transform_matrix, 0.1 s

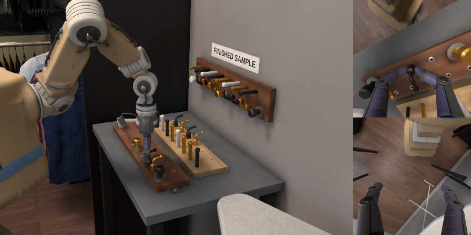R 323 -125 1105, 0 0 -100, 0 100 0, 126, tips 0 -74 146, 0 74 147. L 259 434 897, 3 -2 -100, -61 79 -3, 10, tips 0 11 144, 0 -15 145. Base. Camera 919 -323 1423, -55 75 -36, 81 59 1
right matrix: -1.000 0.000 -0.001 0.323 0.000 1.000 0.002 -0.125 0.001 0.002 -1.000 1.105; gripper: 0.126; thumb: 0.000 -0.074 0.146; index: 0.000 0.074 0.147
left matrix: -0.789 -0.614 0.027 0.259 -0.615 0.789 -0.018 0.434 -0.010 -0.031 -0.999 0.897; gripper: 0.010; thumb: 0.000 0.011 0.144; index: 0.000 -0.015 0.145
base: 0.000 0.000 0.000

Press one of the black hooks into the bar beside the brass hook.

right matrix: -1.000 -0.001 -0.001 0.324 -0.001 1.000 0.001 -0.124 0.001 0.001 -1.000 1.105
left matrix: -0.790 -0.613 0.023 0.260 -0.613 0.789 -0.022 0.434 -0.004 -0.032 -0.999 0.894; gripper: 0.000; thumb: 0.000 -0.025 0.118; index: 0.000 0.039 0.100
